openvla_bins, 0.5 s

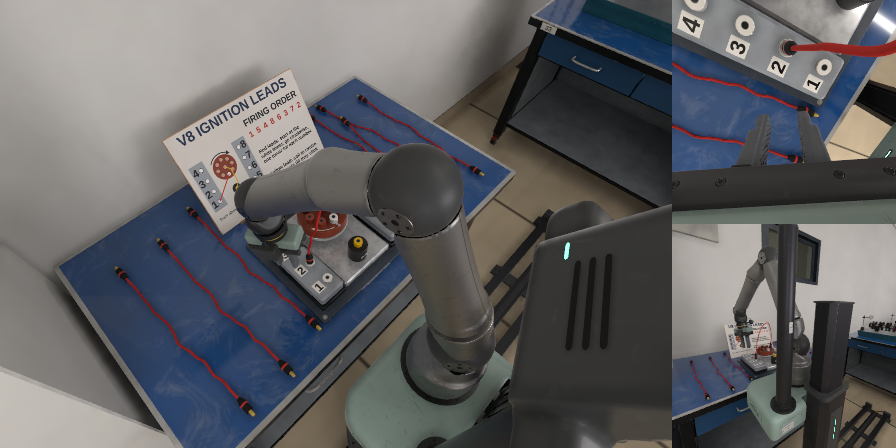R -109 81 897, 15 56 82, 96 12 -25, 27. Base. Camera 1768, 0 -57 -82

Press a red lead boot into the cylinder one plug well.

136 155 128 90 91 76 80 128 128 128
